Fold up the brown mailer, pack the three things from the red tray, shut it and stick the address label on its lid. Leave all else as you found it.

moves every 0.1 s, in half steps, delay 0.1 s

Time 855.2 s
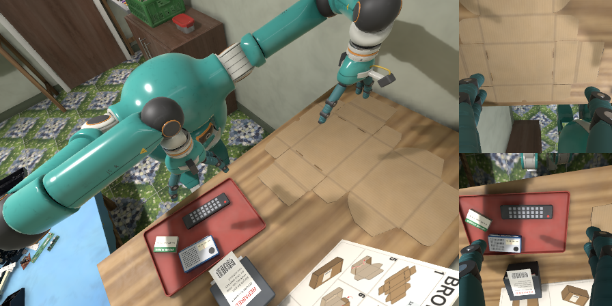C555 R461626317501600500584499555126t500425646i512574647m488574647e398582279 L560618361500600500417500444126t500575645i512426647m488426647e561582432

hold
B496501501
B486504503
B473507505
B461510508
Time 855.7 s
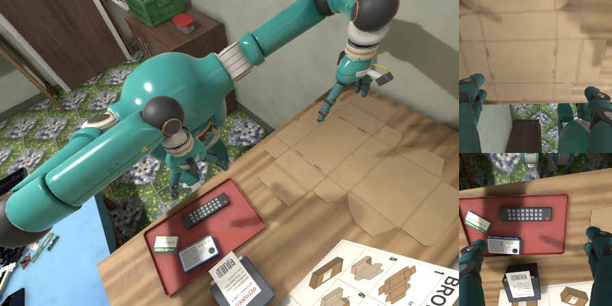C555 R460626320500600501583499555126t500425646i512574647m488574647e398582282 L559618365500600501417500444126t500575645i512426647m488426647e560582435

B451513510
B444514512
B441515512
B441515512
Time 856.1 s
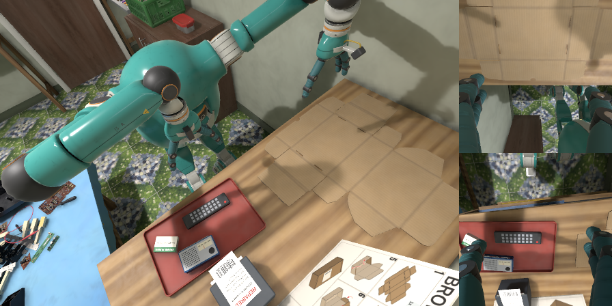C555 R454626347500600500581499558126t500425646i512574647m488574647e393582307 L551618396500600500419500441126t500575645i512426647m488426647e550582467

B446514511
B453512510
B462510508
B474507505
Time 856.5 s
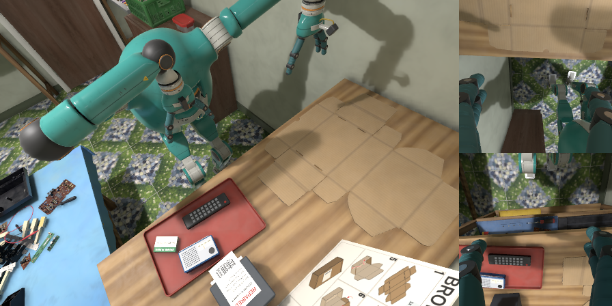C555 R449626370501600500580500561126t500425646i512574647m488574647e389582327 L544618421500600500421500439126t500575645i512426647m488426647e541582491

B487503503
hold
hold
hold
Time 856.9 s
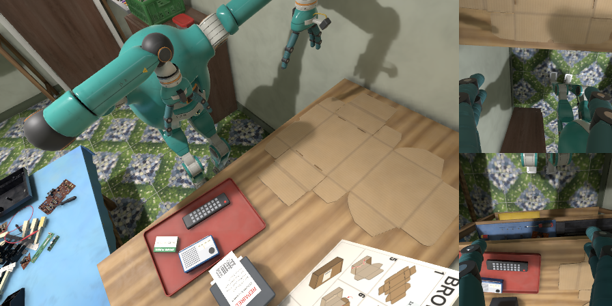C555 R448626372501600500579499561126t500425646i512574647m488574647e388582330 L543618424500600500421500438126t500575645i512426647m488426647e539582496

hold
hold
hold
hold
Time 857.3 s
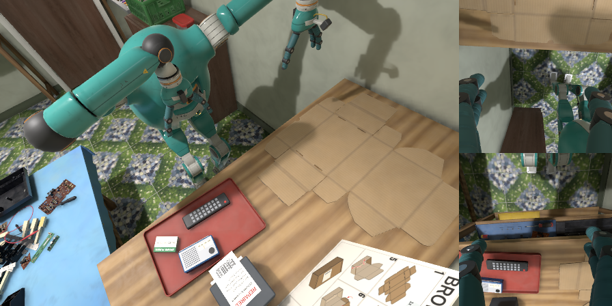C555 R448626372501600500579499561126t500425646i512574647m488574647e388582329 L543618424500600500421500438126t500575645i512426647m488426647e539582495

R500498500 L500498500
R500484502e515520492 L498484502e509506495
R500466502498500498500e527528489 L498466502498500498500e515506490
R500460500e527518493 L502460500e515500488
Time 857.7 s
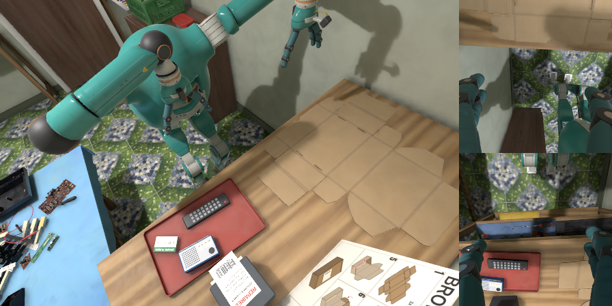C555 R448623373501600500579499561126t500425646i512574647m488574647e389583329 L543615424500600500421500438126t500575645i512426647m488426647e540582494

R500462500e522508498 L502462500e514498485
R500476500502500502500e518510500 L500476500500500502500e514508483
R502494500e518522500 L500494498502500502500e512516485
R502504498e512518499 L502504498
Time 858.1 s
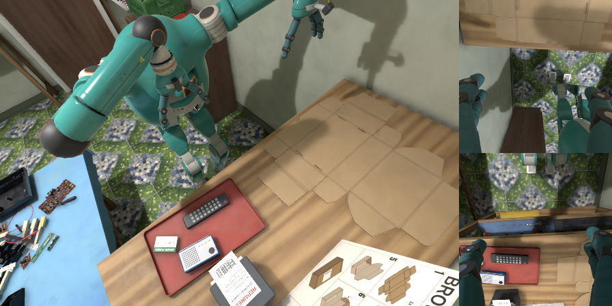C555 R448616372501600500579499561126t500425646i512574647m488574647e394586328 L543608424500600499421500438126t500575645i512426647m488426647e543583492

Re502508498
hold
hold
R540518484495498493500t500504500i500496500m500496500e500482504 L526518487493470505500t500496500i500504500m500504500
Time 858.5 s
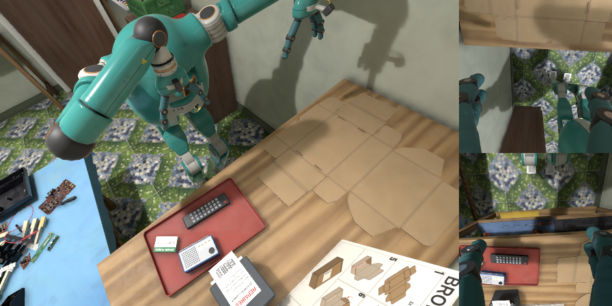C555 R448617372501600500579499561126t500425646i512574647m488574647e395589328 L543609424500600500421500438126t500575645i512426647m488426647e543584490

R582536467490498485500t500512500i500488500m500488500e501460510 L551534474487440509500t500488500i500512500m500512500
R599542459488498481500e513470511 L564540471485428508500t500488500i500512500m500512500
R597540459488496481500t500510499i500489499m500489499e527502507 L562540471485428508500t500490500i500511500m500511500e502508504
R597540459486496480500t500507499i500490499m500490499 L558538470483428508500t500493500i500511500m500511500e501508508
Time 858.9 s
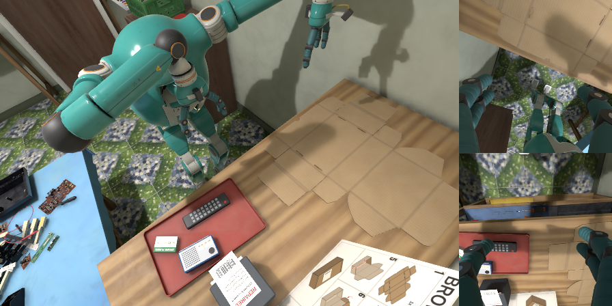C555 R468625364512599492578495563107t500437646i512561647m488561647e399585330 L555617418496599489461488409107t500563646i512439647m488439647e544587492

R599542459486496478500t500506500i500489500m500489500 L558538468483428508500t500494500i500511500m500511500e501508506
R597542461488496479500t500506500i500488500m500488500 L558540470485430508500t500494500i500511500m500511500e502512504
R597542461488496479500t500506500i500487500m500487500e541542509 L558538470485430508500t500494500i500511500m500511500
R599542461486498478500t500507500i500488500m500488500e545542513 L560538470485428508500t500493500i500511500m500511500
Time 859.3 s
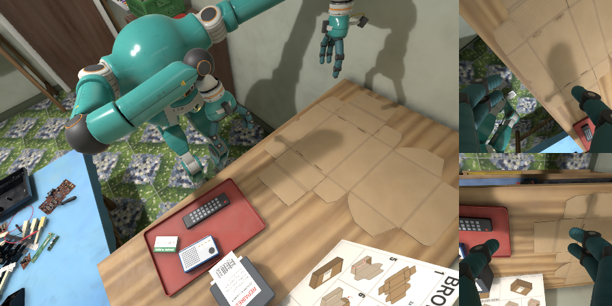C555 R487633356525596485575490565089t500443646i512550647m488550647e405589331 L567625412498597478508478403089t500556646i512450647m488450647e544589492

R599542461486498480500t500508500i500495500m500495500 L560538468483428510500t500492500i500511500m500511500
R599542459486496480500t500509500i500495500m500495500 L560540468482430514500t500491500i500505500m500505500
R597544461486496478500t500509500i500496500m500496500 L558540470484432518500t500491500i500504500m500504500
R597542461486496478500t500509500 L560540468483434522500t500491500
